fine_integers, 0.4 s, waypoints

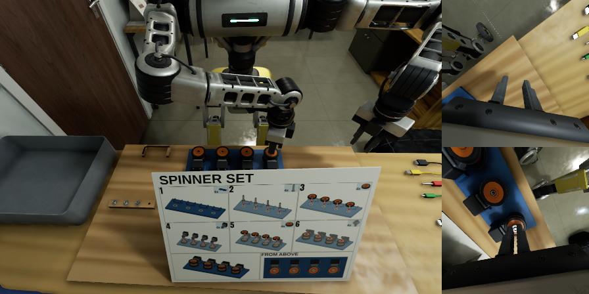R 301 98 83, 0 0 -100, -96 28 0, 8. L 313 349 123, 0 0 -100, 74 67 0, 31. Base. Camera 701 -24 593, -62 -6 -78, -5 100 -4
30127,9826,8336,-18860,25069,6,767,31324,34865,12251,-12795,-28664,52,3107,0,0,0

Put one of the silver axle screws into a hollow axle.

30135,9835,8329,-5952,30805,-7,31,31323,34872,12249,-6871,-30640,57,2219,3,3,1
